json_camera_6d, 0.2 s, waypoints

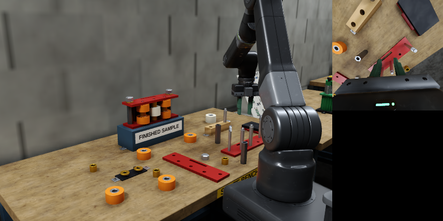R 339 5 1345, 1 97 26, 100 -3 7, 33. Base. Camera 504, -1 -96 -26
{"arm": {"position": [0.339, 0.005, 1.345], "rotation": [-0.073, -0.261, 0.963, 0.997, -0.025, 0.069], "gripper": 0.033}, "base": [0.000, 0.000, 0.000]}

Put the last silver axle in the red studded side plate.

{"arm": {"position": [0.326, -0.012, 1.394], "rotation": [-0.073, -0.264, 0.962, 0.997, -0.025, 0.069], "gripper": 0.033}, "base": [0.000, 0.000, 0.000]}
